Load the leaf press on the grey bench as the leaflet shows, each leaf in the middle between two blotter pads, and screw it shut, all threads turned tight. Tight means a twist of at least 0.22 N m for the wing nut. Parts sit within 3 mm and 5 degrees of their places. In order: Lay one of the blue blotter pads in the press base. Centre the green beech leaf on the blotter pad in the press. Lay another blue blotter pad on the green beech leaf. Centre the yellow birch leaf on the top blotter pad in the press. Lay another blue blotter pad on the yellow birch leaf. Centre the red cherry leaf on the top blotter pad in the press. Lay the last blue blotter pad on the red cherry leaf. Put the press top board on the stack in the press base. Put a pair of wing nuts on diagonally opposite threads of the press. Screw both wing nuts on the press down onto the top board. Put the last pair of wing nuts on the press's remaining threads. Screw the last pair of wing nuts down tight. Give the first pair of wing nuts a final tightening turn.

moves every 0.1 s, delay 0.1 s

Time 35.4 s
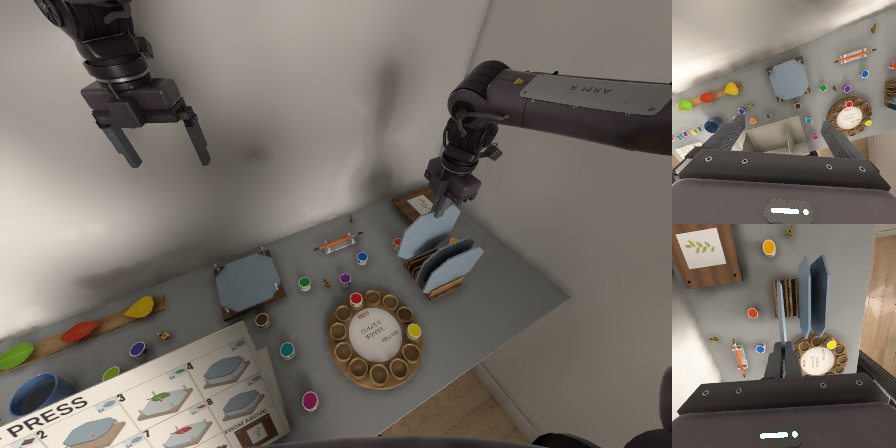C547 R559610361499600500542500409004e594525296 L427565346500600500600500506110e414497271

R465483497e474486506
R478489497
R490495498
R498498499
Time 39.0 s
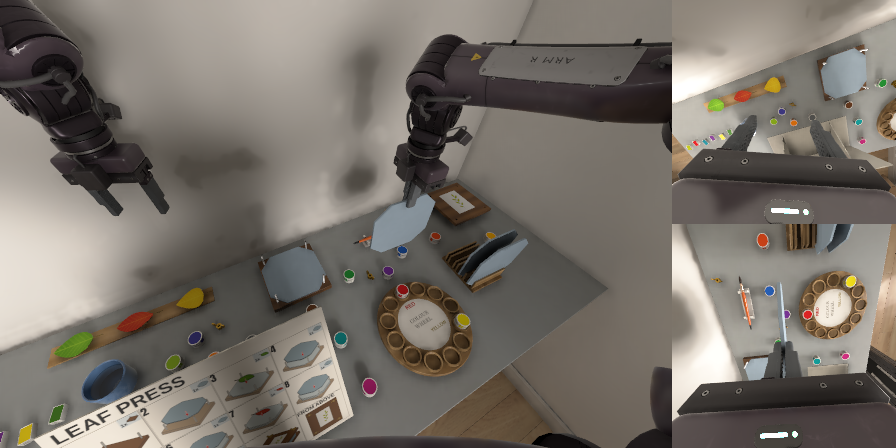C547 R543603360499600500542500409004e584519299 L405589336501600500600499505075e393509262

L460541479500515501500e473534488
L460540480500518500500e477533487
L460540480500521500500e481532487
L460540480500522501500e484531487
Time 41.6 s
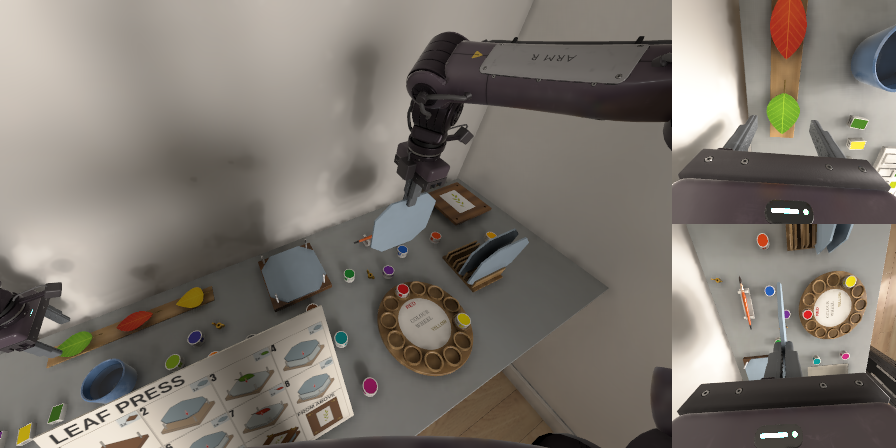C547 R543602361499600500542500409004e584518299 L334660303500600500543500410075e372555248

hold
hold
L501507499500499500500
L501517499
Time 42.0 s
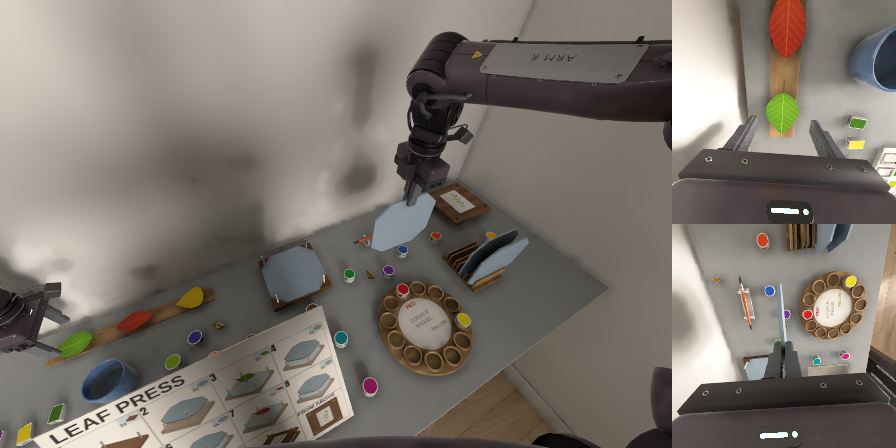C547 R543602361499600500542500409004e584518299 L335660303500600500543500410075e372554247

L500524499500498500500
L500527499
L501520500500499500500
L501509500
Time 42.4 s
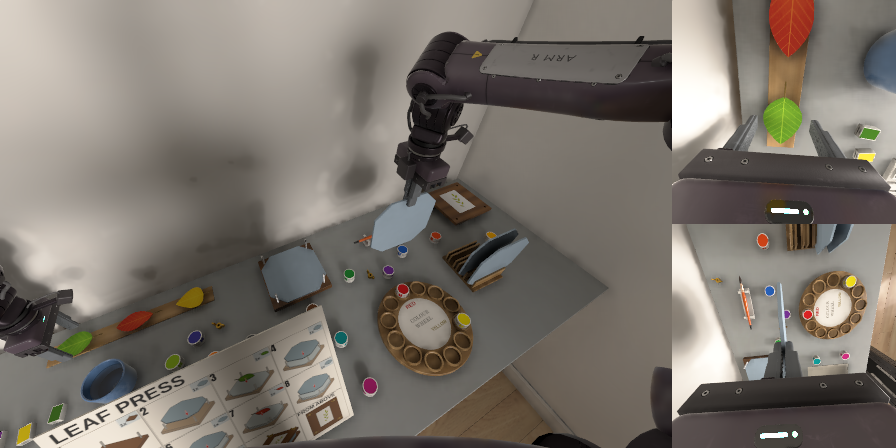C547 R543602361499600500542500409004e584518299 L334670303500600500545500411075e374559253

L501502499
hold
hold
L501498499501499500485
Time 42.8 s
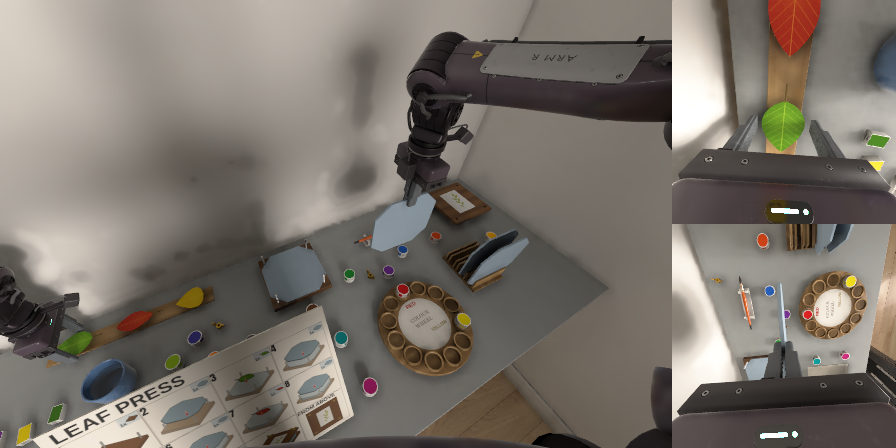C547 R543602361499600500542500409004e584518299 L334673303500600500545500411075e374560254

hold
hold
hold
hold
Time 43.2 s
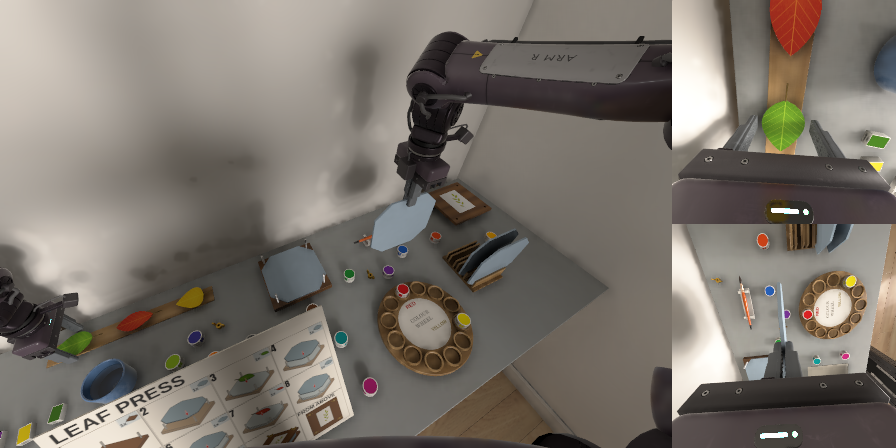C547 R543602361499600500542500409004e584518299 L334673303501600501546500411072e374560254

hold
hold
hold
L501492499
L502485499500501501500
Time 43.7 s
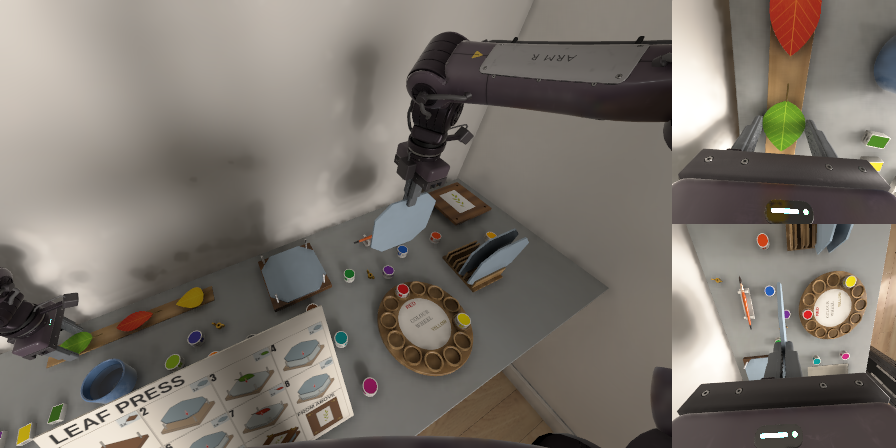C547 R543602361499600500542500409004e584518299 L334673303501600500546500411061e374560254

L508477501500505501500
L516472504500510500500
L530476510500519500500
L543484515499528500500
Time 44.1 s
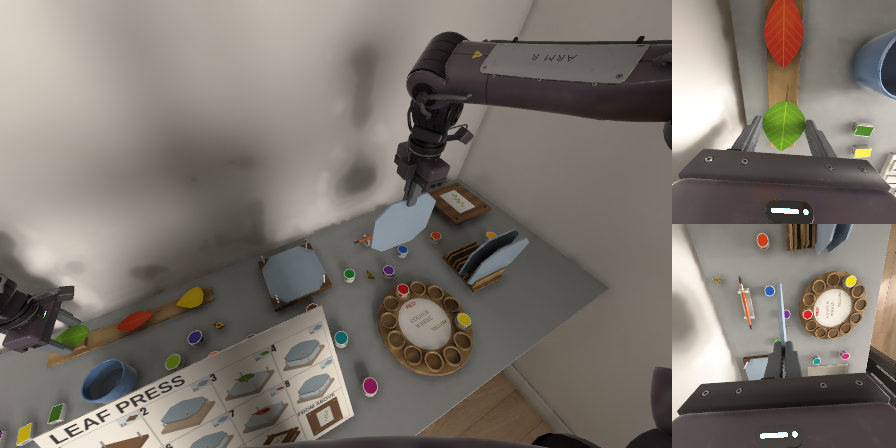C547 R543602361499600500542500409004e584518299 L339663305500600501536501407061e372556249

L554490520499534500500e502492509
L559494522500538500500e503493513
L561496523500540500500e505494520
L561496522500540500500
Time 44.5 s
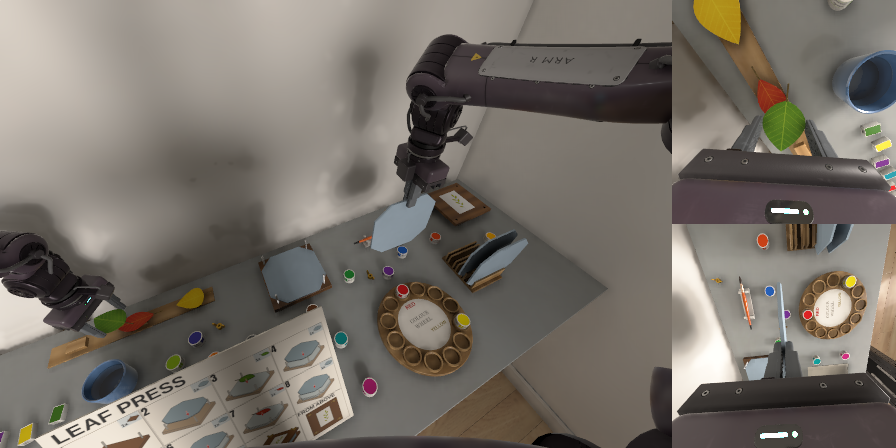C547 R543603361499600500542500409004e584519299 L362660314500600500482500402061e372553249

L561495523500540499500
L561495522500540499500
L561495522500539500500
L561496522500539500500e521494539
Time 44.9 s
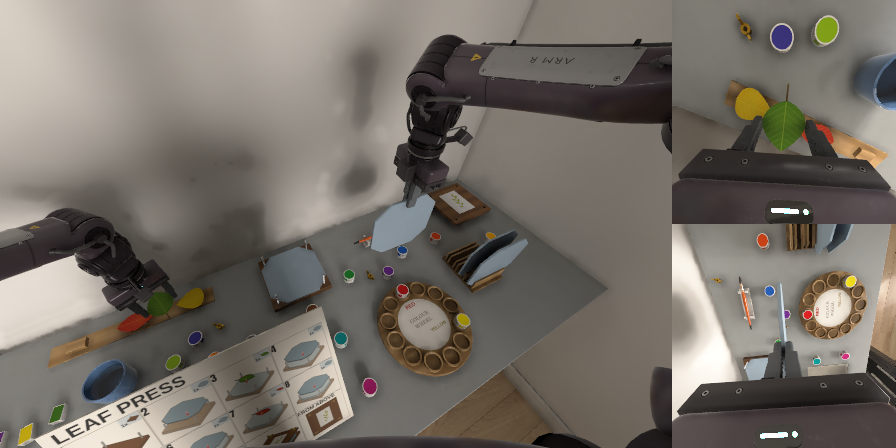C547 R543603361499600500542500409004e584519299 L389659325500600500428500430061e376551260

L561496522500540500500e524493540
L561495523500540500500e528494540
L561495523500539499500e533494540
L560495523500539499500
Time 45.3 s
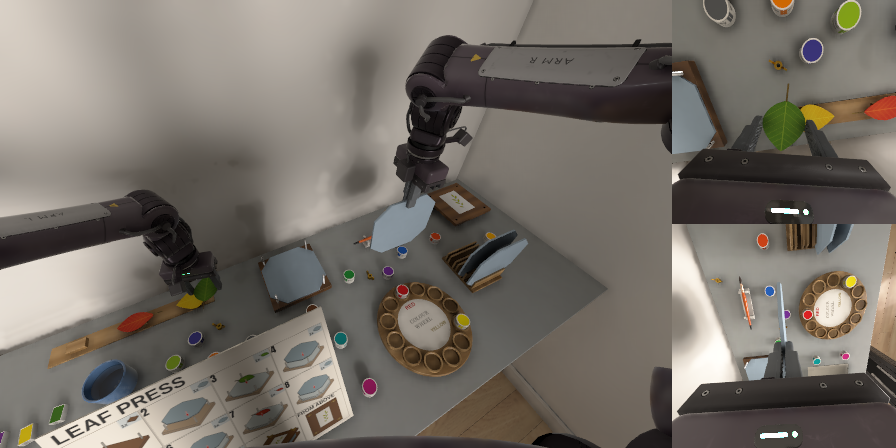C547 R543603360499600500542500409004e584519299 L415657335500600500401500484061e386549276

L560496522500540500500
L561496522501540500500
L561496522501540500500
L560496522500539500500
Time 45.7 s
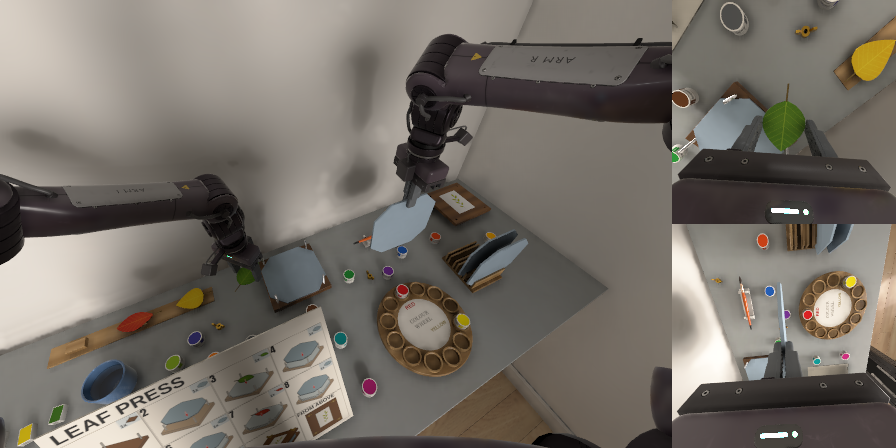C547 R542603360499600500542500409004e584519298 L442656346500600500410500544061e403546292

L556496521500537500500e553506523
L551496518500534499500
L538497513500526499500
L524497509501517500500
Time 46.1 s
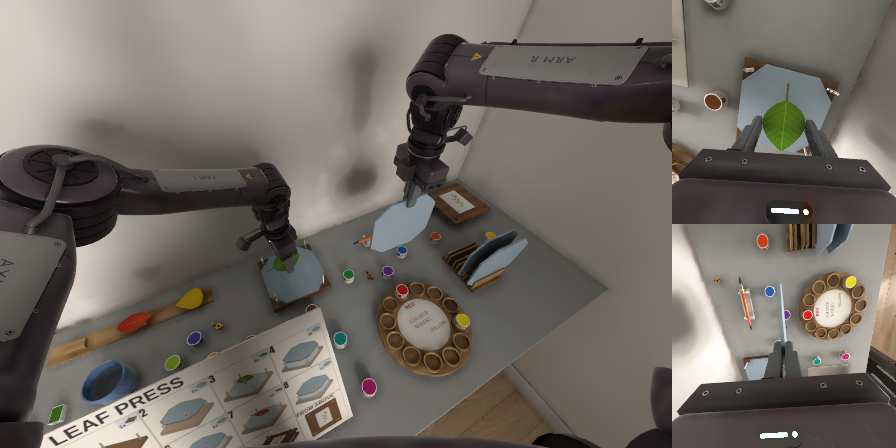C547 R542603360499600500542500409004e583519298 L465655355500600499446501584061e424547301

L510498503501508500500
hold
L498499499
hold
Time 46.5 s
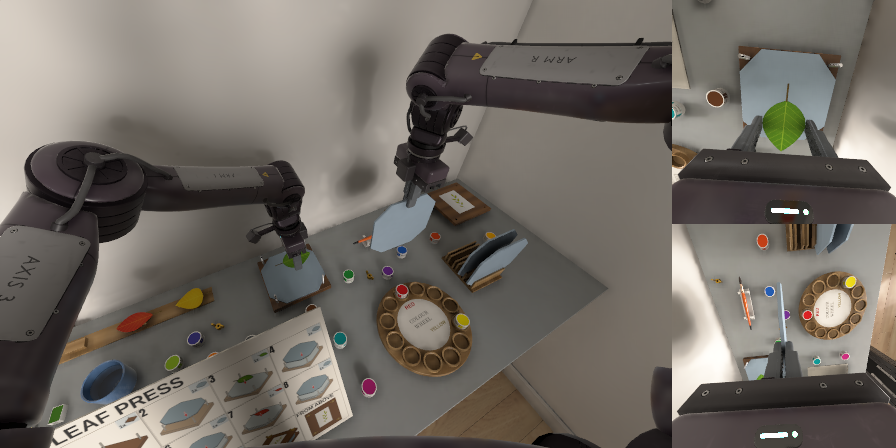C547 R542603360499600500542500409004e584519298 L470654357500600500455500590061e431547303

hold
hold
hold
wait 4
L497500499
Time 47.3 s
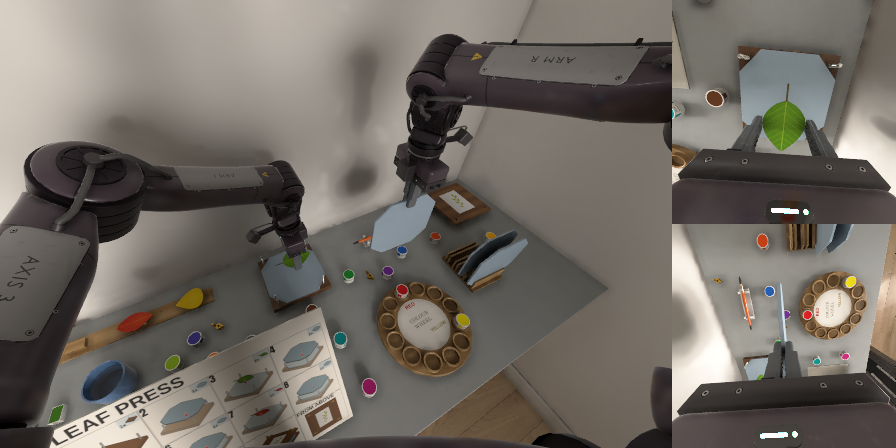C547 R542603360499600500542500409004e584519298 L470654357500600500455500589061e431547303

hold
hold
L499500498
L497505497
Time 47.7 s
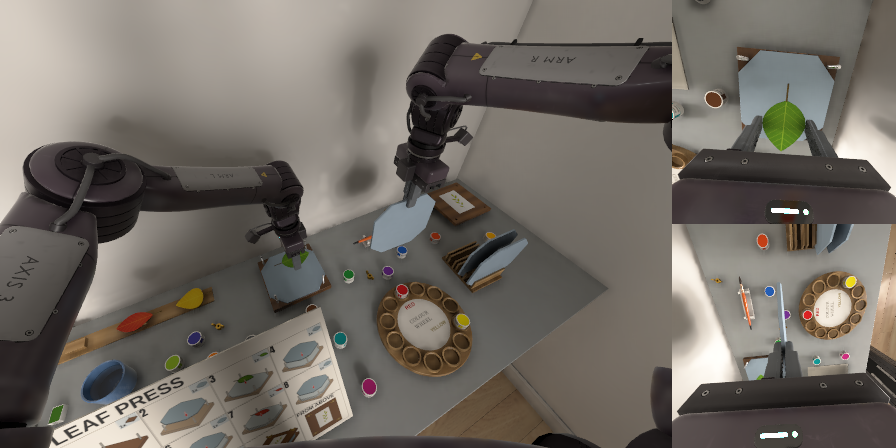C547 R542603360499600500542500409004e584519298 L469654357500600500455500589061e430547303

L495512497
L492521496e498522501
L490528495500499500500
L490528495
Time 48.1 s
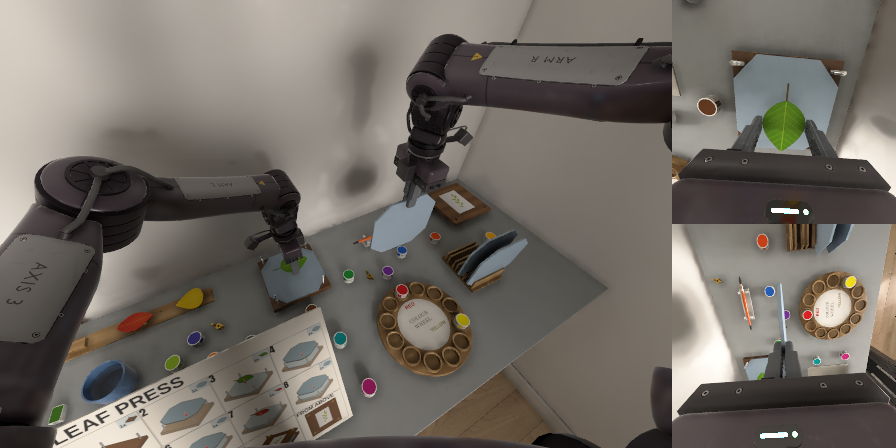C547 R542603360499600500542500409004e583519298 L466662356500600500455500589061e429551303

L494522497
L497514498
L500507498
hold
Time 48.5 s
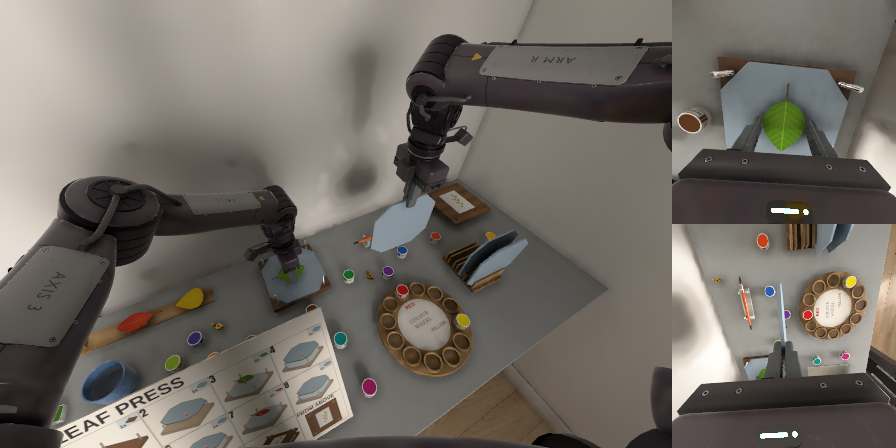C547 R542603360499600500542500409004e584519298 L464671355500600500454500589061e429558303

hold
L499499498
hold
L499499499
hold
